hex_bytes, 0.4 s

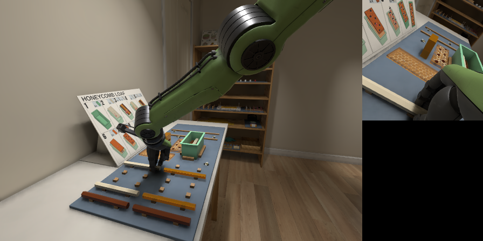R -92 303 539, -13 99 4, 32 0 95, 9, tips 15 35 124, 24 59 126, 7 60 125, -10 41 62. Base. Camera 330, 0 25 97, 100 1 0

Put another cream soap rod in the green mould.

8368776AD6FF7F5783FFF8008008008008008008008008008008017DA800800800
